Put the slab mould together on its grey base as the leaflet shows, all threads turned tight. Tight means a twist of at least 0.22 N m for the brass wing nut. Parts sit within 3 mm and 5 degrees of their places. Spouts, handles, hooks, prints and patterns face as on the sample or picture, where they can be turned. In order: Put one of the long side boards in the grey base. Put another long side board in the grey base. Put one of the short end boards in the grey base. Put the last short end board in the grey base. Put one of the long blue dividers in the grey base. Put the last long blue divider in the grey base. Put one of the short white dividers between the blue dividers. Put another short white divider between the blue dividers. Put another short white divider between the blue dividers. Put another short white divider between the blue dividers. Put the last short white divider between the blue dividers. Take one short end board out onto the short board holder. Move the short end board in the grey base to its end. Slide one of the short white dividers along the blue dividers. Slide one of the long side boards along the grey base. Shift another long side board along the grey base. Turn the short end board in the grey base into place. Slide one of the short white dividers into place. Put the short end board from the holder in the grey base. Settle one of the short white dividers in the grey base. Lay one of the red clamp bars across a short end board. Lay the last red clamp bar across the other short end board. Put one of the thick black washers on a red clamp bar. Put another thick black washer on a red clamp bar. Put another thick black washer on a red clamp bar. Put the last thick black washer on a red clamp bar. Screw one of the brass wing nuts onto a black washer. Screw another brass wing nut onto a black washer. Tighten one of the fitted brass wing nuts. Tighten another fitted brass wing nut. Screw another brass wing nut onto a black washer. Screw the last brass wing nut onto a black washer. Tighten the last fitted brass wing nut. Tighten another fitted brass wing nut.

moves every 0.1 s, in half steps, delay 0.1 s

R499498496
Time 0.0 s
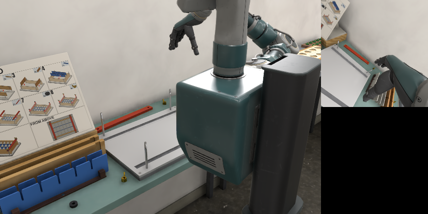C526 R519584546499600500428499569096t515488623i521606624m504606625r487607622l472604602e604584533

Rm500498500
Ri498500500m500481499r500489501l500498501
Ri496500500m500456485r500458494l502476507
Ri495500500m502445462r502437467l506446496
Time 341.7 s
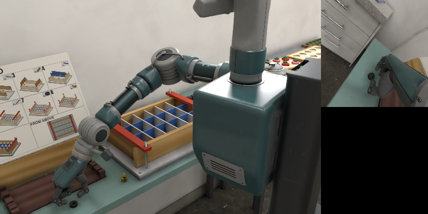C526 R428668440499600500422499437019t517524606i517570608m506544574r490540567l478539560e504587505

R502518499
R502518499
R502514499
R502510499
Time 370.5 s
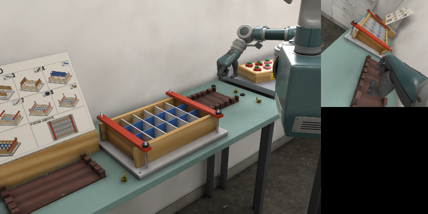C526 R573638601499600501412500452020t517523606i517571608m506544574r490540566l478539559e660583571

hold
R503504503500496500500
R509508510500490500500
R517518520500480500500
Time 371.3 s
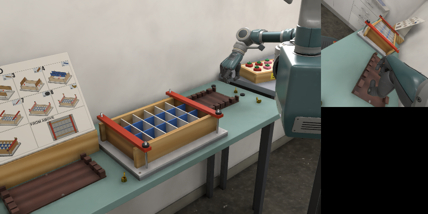C526 R580645610499600500428499431020t517523606i517571608m506544574r490540566l478539559e656585574

R548548558502448499500
R548548558499446498500
R548550558499448498500
R543550551502454499500
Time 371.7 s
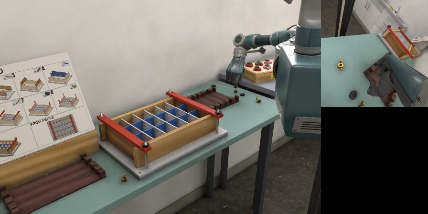C526 R591656623499600499460499409020t517523606i517571608m506544574r490540566l478539559e644587582

R537544543502460499500
R529536533502468499500
R520528523502478499500
R511518509502488499500
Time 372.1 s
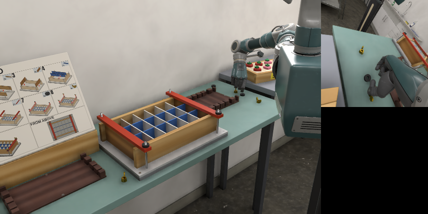C526 R598666632499600499486499401020t517523606i517571608m506544574r490540566l478539559e629588588

R504510501
hold
hold
hold
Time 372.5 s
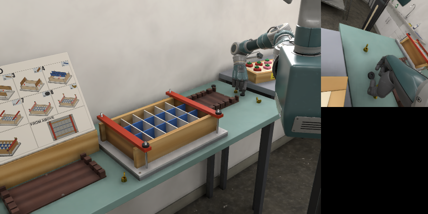C526 R599668634499600500489500401020t517523606i517571608m506544574r490540566l478539559e625588590

hold
hold
R500496494
R500496492
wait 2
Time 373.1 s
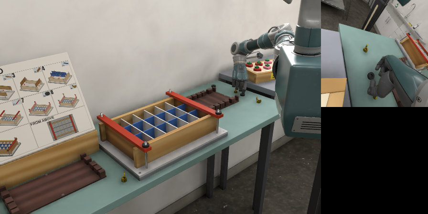C526 R599668633499600500489500401020t517523606i517571608m506544574r490540566l478539559e626588589

hold
R501500496
R501506496
R500512494
R500516494
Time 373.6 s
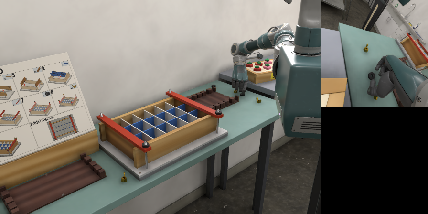C526 R599669633499600500489500401020t517523606i517571608m506544574r490540566l478539559e626588590

R502514493
R502512493501498497500
R500506494
R498502494500500500500
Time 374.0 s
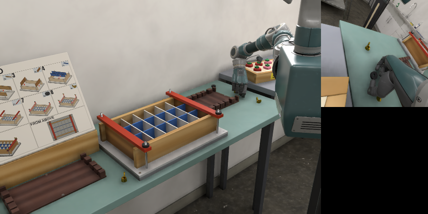C526 R599673633500600501490501401019t517523606i517571608m506544574r490540566l478539559e624588590

hold
R501498496
Ri500500501
hold
Rt500503501i500498501
Rt500505500i500495500
hold
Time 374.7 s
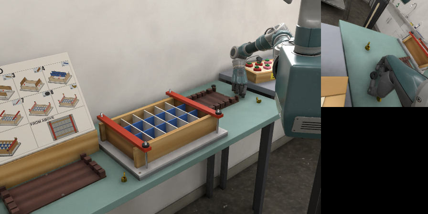C526 R599673633500600500489500401019t517524606i517570607m506544574r490540566l478539559e623588590

Ri501495500
Ri500495500
Rt500501500
Rt501502500i501496500
